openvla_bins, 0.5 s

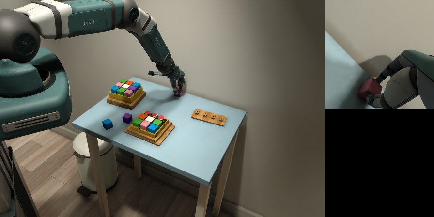R 78 -92 1337, 13 78 62, 47 -59 65, 15, tips 15 25 124, 15 67 126, 7 44 71. Base. Camera 743, 2 -81 -59

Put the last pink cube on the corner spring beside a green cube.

126 124 117 128 128 128 1 128 128 128 128 129 128 128 128 127 128 128 128
